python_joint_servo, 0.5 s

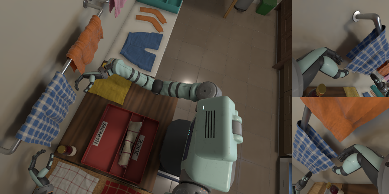R joints 60 15 4 81 87 -64 69, 664 -45 318, -1 100 -1, 100 1 0, 26, tips 13 20 104, 18 58 105, 4 59 105. L joints 55 42 6 68 126 -72 53, 663 257 310, 0 -100 -1, -100 0 0, 27, tips 12 -20 104, 18 -59 105, 3 -59 105. Torso joints 202. Base. Camera 335 176 1024, 5 -38 -92, -94 -32 8
right.servo_j([1.044, 0.269, 0.063, 1.418, 1.526, -1.110, 1.199])
right.gripper.move(0.026)
right.move_thumb(0.013, 0.020, 0.104)
right.move_index(0.018, 0.058, 0.105)
right.move_middle(0.004, 0.059, 0.105)
left.servo_j([0.954, 0.728, 0.096, 1.189, 2.191, -1.252, 0.918])
left.gripper.move(0.027)
left.move_thumb(0.012, -0.020, 0.104)
left.move_index(0.018, -0.059, 0.105)
left.move_middle(0.003, -0.059, 0.105)
torso.move(0.202)
base.move(0.000, 0.000, 0.000)

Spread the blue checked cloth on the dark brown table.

right.servo_j([1.068, 0.231, 0.035, 1.397, 1.467, -1.070, 1.204])
right.move_thumb(0.012, 0.020, 0.104)
right.move_index(0.017, 0.058, 0.105)
right.move_middle(0.004, 0.059, 0.106)
left.servo_j([0.955, 0.701, 0.068, 1.233, 2.137, -1.196, 0.938])
left.move_thumb(0.013, -0.019, 0.104)
left.move_middle(0.004, -0.059, 0.105)
